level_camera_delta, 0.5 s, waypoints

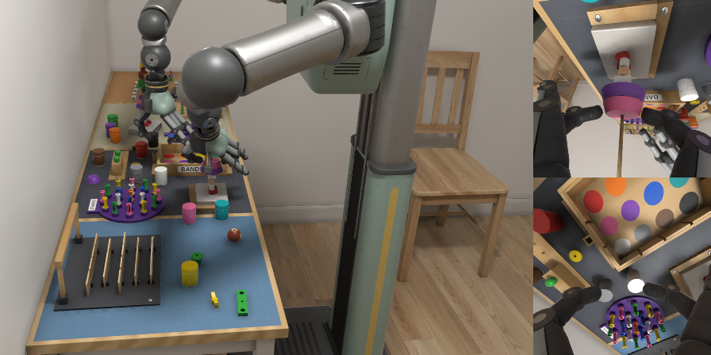R -260 620 1442, 2 100 -2, 93 -2 -36, 48, tips 0 -34 129, 23 102 129, 0 32 131, -23 103 129. L -108 619 1322, 3 81 59, -100 1 3, 44, tips 0 32 129, 23 -86 142, 0 -30 130, -23 -82 144. Base. Camera 723, 2 44 90, 100 -5 0

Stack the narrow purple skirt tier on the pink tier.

R371526462498591502501t500500500i500500500m500500500r500500500 L501482495498500500504t500502500i500484487m500498500r500480486 B500500500
